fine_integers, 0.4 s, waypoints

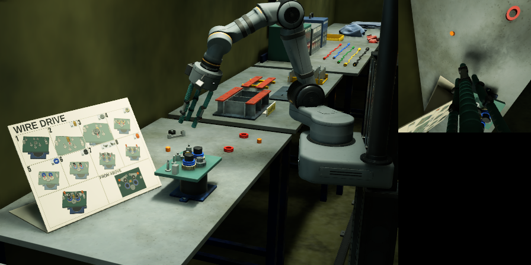R 535 -42 162, 36 -4 -93, -71 -66 -25, 38. Base. Camera 181 1736 699, 17 -94 -31, -98 -18 1
53537,-4206,16199,-27079,12441,-5269,3836,0,0,0

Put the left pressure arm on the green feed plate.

55841,-13909,14886,-30240,6778,-6876,3836,1,-11,-1
